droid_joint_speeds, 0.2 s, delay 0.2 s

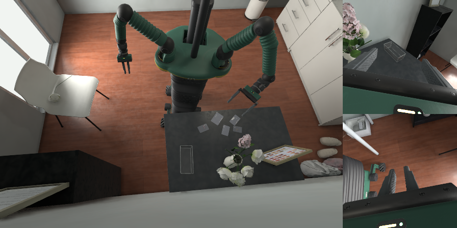R joints 92 45 -13 120 55 44 15, 97 -520 848, 46 10 -88, 21 -98 0, 22. L joints 58 18 5 131 72 71 33, 430 292 1098, 68 -61 -40, -67 -74 0, 110. Torso joints 667. Base. Camera 936 -87 2105, -38 -2 -93, -12 99 3

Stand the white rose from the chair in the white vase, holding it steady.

[0.01, 0.01, 0.00, -0.01, 0.00, 0.01, 0.00, 0.80, 0.00, -0.01, 0.00, 0.01, 0.00, 0.00, -0.01, 0.00, 0.000, 0.067, -0.321, -0.09]
